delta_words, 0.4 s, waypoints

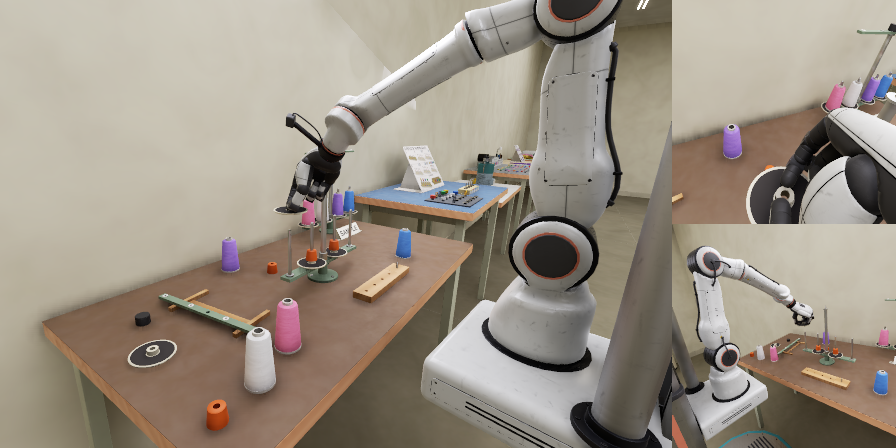R -117 205 876, -41 91 -7, -15 1 99, 6, tips 25 46 154, 25 83 157, 9 64 89, -14 60 80, -31 59 72. Base. Camera 458, 1 27 96, 100 -3 0

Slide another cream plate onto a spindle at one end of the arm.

R left 8 down 38 away 6 tipaway 1 cw 9 close 6t501509497i501491496m500500500r500499500l501500500 B500500500
